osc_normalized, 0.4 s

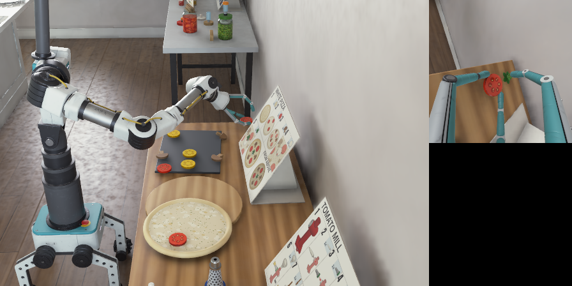R 836 70 59, 75 26 -60, 57 -72 40, 58, tips 0 -36 199, 29 17 199, -32 19 199. Base. Camera 608 -1894 1066, 4 86 -50, 100 -4 0

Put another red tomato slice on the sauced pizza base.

[-0.001, -0.005, 0.057, 0.000, 0.000, 0.000, 0.52, 0.000, 0.000, 0.000, 0.000, 0.000, 0.000, 0.000, 0.000, 0.000, 0.000, 0.000, 0.000]
